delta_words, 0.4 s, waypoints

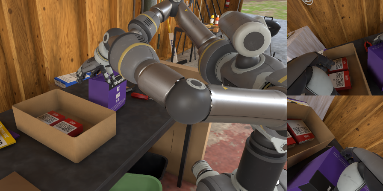R -156 393 931, -2 100 2, -95 -3 31, 81, tips 14 -9 103, 18 99 97, 3 97 101, -11 98 97, -23 93 82. L -155 310 746, 6 95 30, 98 1 -21, 81, tips 13 10 103, 18 -89 104, 3 -90 105, -11 -90 102, -24 -88 86. Camera 1366, 2 44 90, 100 -6 0

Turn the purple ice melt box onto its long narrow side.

R left 4 down 12 near 20 tipaway 7 ccw 2 tipright 2 close 2t496531501i500487505m500484502r500493503l500500500 L left 43 down 22 away 30 tipaway 3 cw 4 tipleft 1
